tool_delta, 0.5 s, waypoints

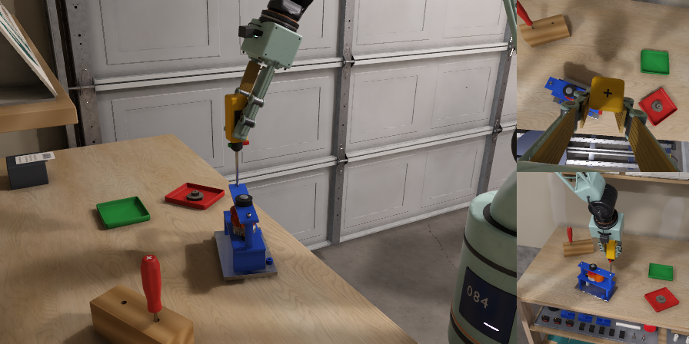R -49 328 1111, -38 91 -16, -42 -1 91, 41. Camera 1482, 0 37 93, 100 0 0

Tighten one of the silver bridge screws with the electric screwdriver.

R497500506500500500490
